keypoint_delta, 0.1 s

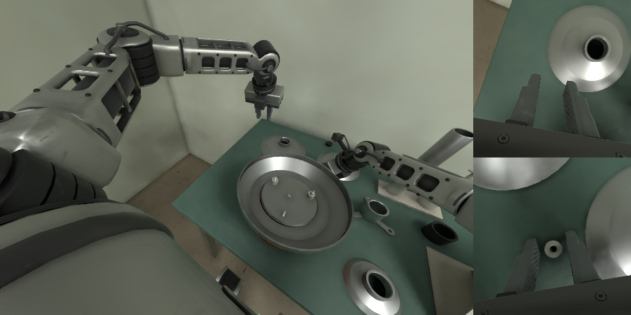R 312 471 397, -22 87 45, 90 0 44, 31. L 99 299 515, 15 94 31, 91 0 -42, 27. Base. Head 35 45. Camera 489, 0 71 71, 100 0 0

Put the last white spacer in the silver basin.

R500500500528500514472500486 L500500500
